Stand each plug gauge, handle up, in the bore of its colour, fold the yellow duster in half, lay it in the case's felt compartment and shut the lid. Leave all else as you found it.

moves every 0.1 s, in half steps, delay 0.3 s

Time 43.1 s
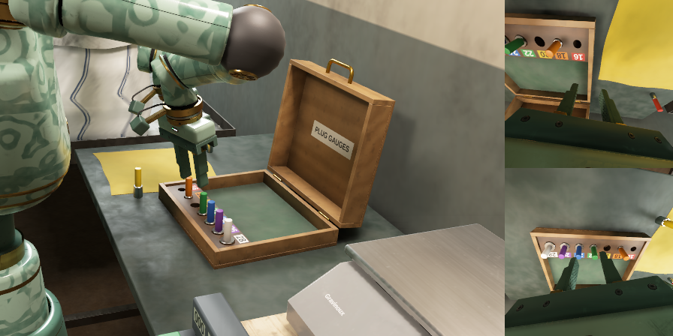C523 R481625530514598514431500572040e504545462 L481626576539592510472502596040e429535623

R431510576 L504500608496490511500
R435512576 L504500608498490512500
R436516572e447528574 L504502608498490512500
R450520558e452532554 L505508607498492510500
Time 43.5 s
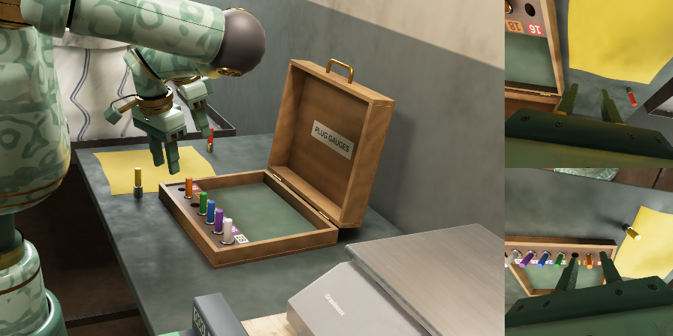C523 R464627549514598513431500572040e495550489 L483626604528596510463502593040e416533632

R466522539e466524534 L505518600497494507500
R483516517 L504528574499496504500
L503534544
R500500500 L502524518502500501500
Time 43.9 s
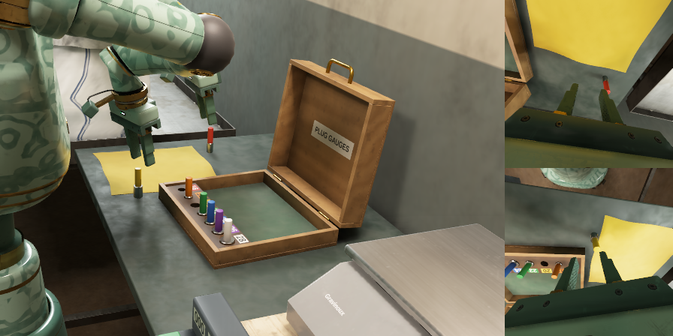C523 R451632564514598513431500572040e485556502 L484628628520598509456501590040e413535634

L499510504
hold
hold
R501520498
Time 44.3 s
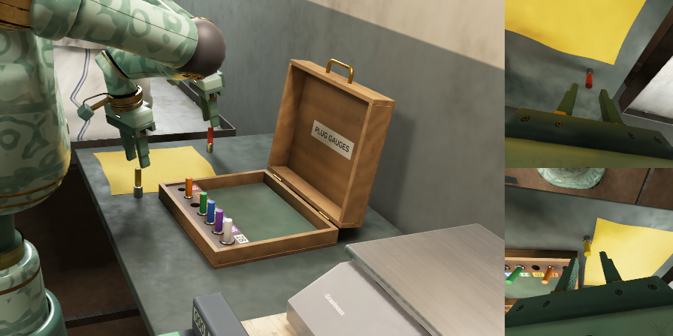C523 R450633565514598514431500572040e484557503 L484634636518598508455500589040e414540633

R503540499500500500490
R503540499
R501530498500500500487
R498518499
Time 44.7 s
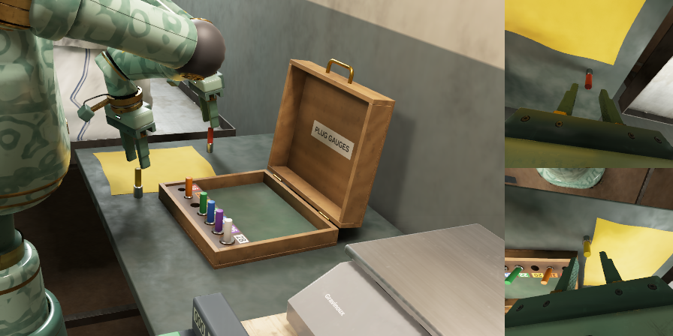C523 R450636565514598514431500572040e483559502 L484634636518598509455500589040e414540633

R498508499500500500478
hold
R500502500500498500500
hold
